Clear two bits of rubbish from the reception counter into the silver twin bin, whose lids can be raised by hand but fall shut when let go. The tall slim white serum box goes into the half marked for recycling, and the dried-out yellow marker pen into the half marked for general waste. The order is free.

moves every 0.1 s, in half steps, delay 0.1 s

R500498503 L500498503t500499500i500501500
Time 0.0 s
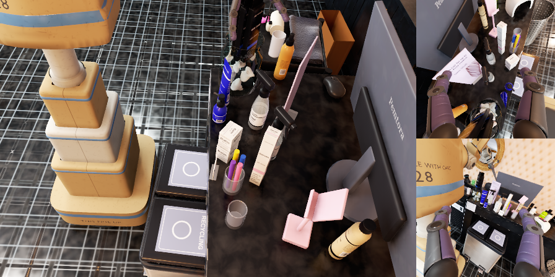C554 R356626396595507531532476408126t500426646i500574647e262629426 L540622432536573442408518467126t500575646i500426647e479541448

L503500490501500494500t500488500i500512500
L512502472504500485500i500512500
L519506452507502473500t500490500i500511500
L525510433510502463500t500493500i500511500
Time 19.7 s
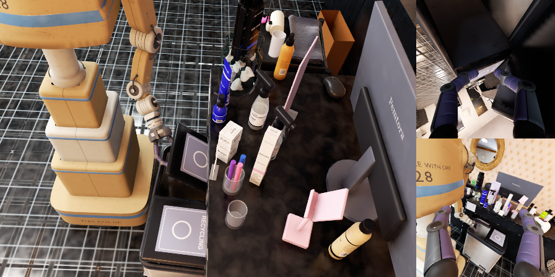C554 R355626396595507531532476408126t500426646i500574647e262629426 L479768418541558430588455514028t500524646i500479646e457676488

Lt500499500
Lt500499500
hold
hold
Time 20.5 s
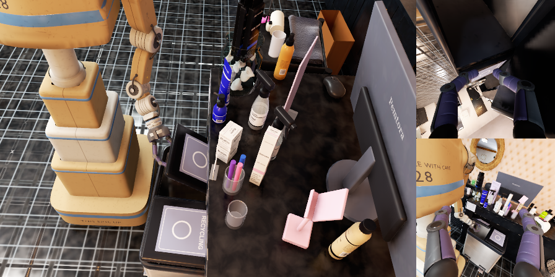C554 R355626396595507531532476408126t500426646i500574647e263629426 L477768418539560430590458514026t500522646i500479646e457676489

L456514504504502529500
L455516505503500532500
L457518506504500534500
L460520506504500534500
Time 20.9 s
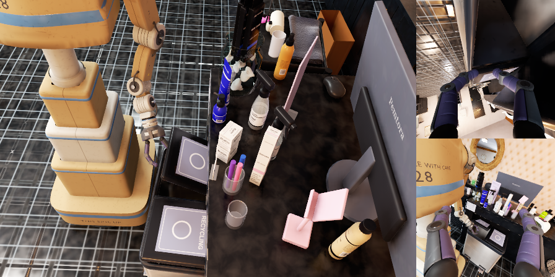C554 R355626396595507531532476408126t500426646i500574647e263629426 L467772419525568431597478513026t500522647i500479646e459675492

L467522506503500532500
L474526504503502532500
L474528504503502532500t500500499
L474530504504502529500
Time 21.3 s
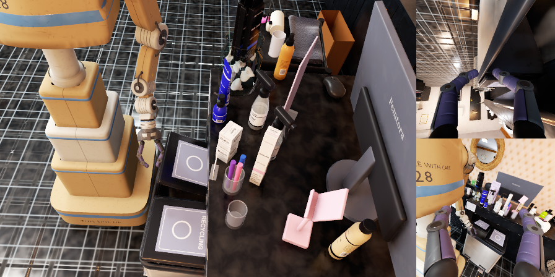C554 R355626396595507531532476408126t500426646i500574647e263629426 L459778420507574433599502513026t500522647i500479646e462675490

L474526504503502518500
L471516504t500501500
L475506503501500502500
L490500503
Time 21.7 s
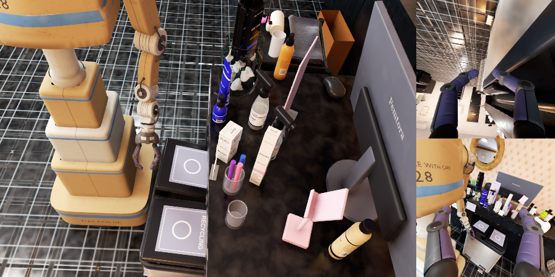C554 R355626396595507531532476408126t500426646i500574647e263629426 L452783421496576435598515512026t500522646i500479646e460677485

hold
hold
L481488501499500496500t500503500i500497500
L467472499497498490500t500511500i500489500
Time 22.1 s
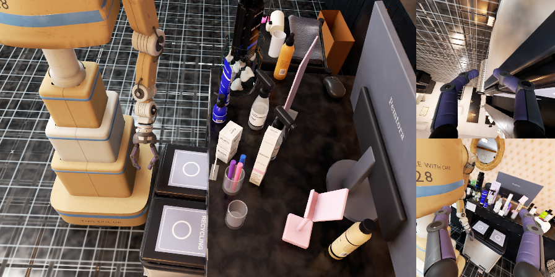C554 R355626396595507531532476408126t500426646i500574647e262629426 L451784421496576435598515513026t500522646i500479646e459677485

L489446488499494491500t500510500
L520422473499490496500
L540412466499488498500
L545410463499488498500
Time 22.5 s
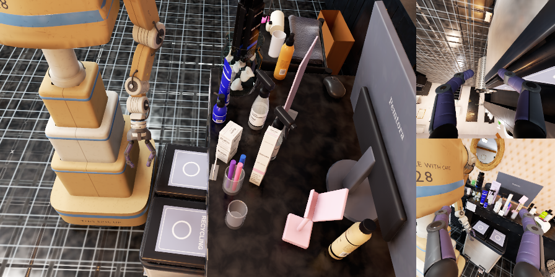C554 R355626396595507532532476408126t500426646i500574647e262629426 L449773418503576435598510517046t500532646i500469647e460674494

L546408462498488497500
L546406462498488497500e524484523
L548406463497488500500e520488518
L548406463496488498500e523490511
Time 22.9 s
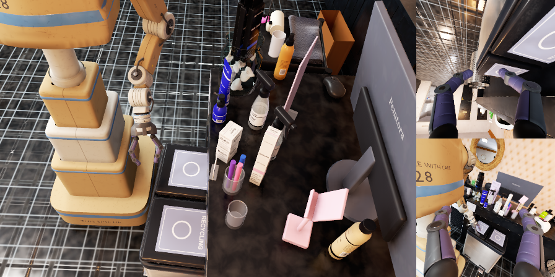C554 R355626396595507532532476408126t500426646i500574647e263629426 L459753410510575435596508525048t500533646i500468646e468670500

L548406463498488497500
L549406465499488498500
L549408465499488498500
L549408465498488497500
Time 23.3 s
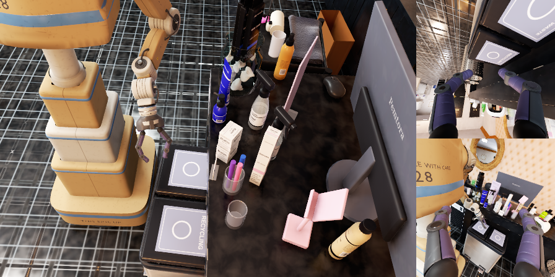C554 R355626396595507532532476408126t500426646i500574647e263629426 L469733402517575436594508534048t500533646i500468646e473668502

L550408467499488496500
L551408468499488496500
L551406468498488497500
L554408469499488498500
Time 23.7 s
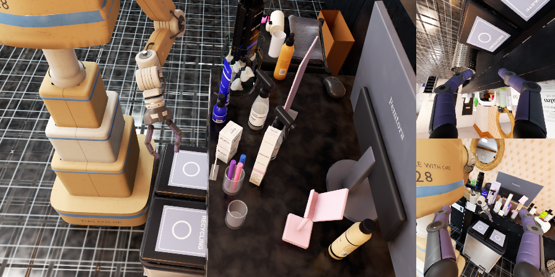C554 R355626396595507531532476408126t500426646i500574647e263629426 L480713394524574437591506542048t500533646i500468646e478669497

L555410470500486497500e491520453
L561410471499486496500e449536438
L561414476499486496500e450534427
L566414479499484496500e491518418
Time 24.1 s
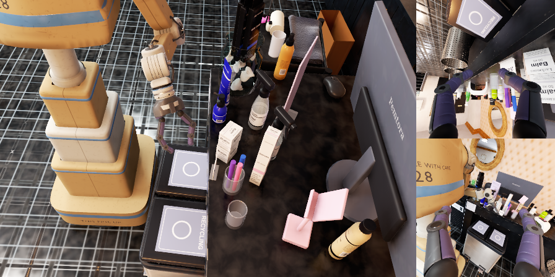C554 R356626396595507531532476408126t500426646i500574647e262629426 L492694387532573440587504550048t500533646i500468646e475673487

L574416479499484496500e525502418
L578420481499484496500e541490419
L581424486498484497500e546482423
L581430489498484497500e547476432
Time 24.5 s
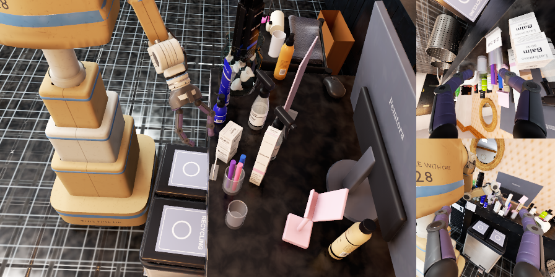C554 R355626396595507531532476408126t500426646i500574647e262629426 L507676382540572443580502559048t500533646i500468646e475675469

L585432491499482496500e546470437
L587436494499482496500e545466443
L583444495499484496500e542468453
L572454498498486497500e538470463
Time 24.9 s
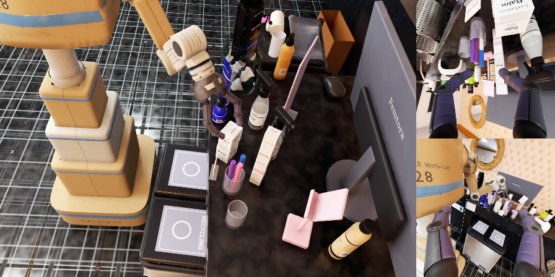C554 R356626396595507531532476408126t500426646i500574647e262629426 L525662380548571448572501569048t500533646i500468646e484669455

L556464499499490498500
L537474500499494498500
L518484502500496497500
hold
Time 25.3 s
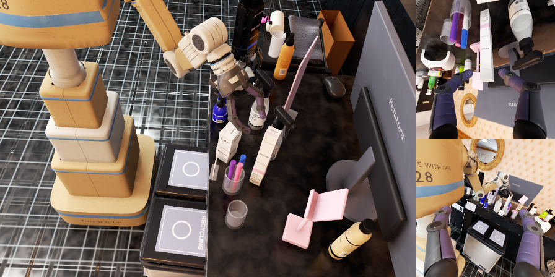C554 R356626396595507531532476408126t500426646i500574647e262629426 L538655379553570452567501574048t500533646i500468646e489664448

hold
hold
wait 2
L498496504
L496496505
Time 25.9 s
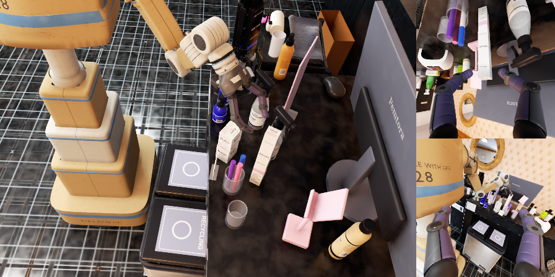C554 R356626396595507531532476408126t500426646i500574647e262629426 L539654379554570452566500575048t500533646i500468646e490664448

hold
hold
hold
L508510494
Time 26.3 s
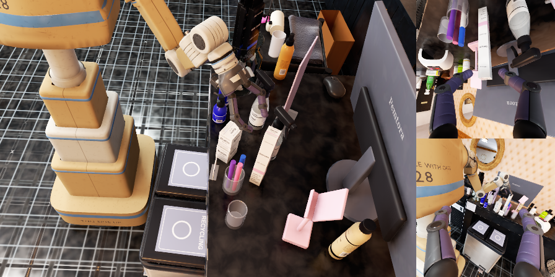C554 R356626396595507532532476408126t500426646i500574647e262629426 L538654379554570452566500575048t500533646i500468646e490664448

L518522484
L520526480
L522528479
L523528481
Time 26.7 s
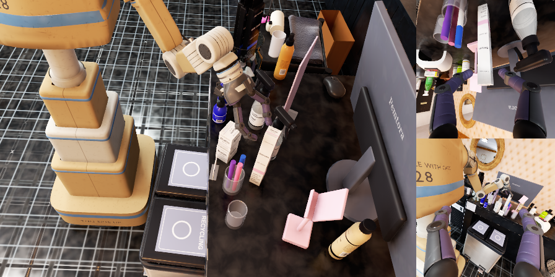C554 R356626396595507531532476408126t500426646i500574647e262629426 L542659376553570452566500575048t500533646i500468646e489664447

L523526481
L518522484
L512516489
L507508495
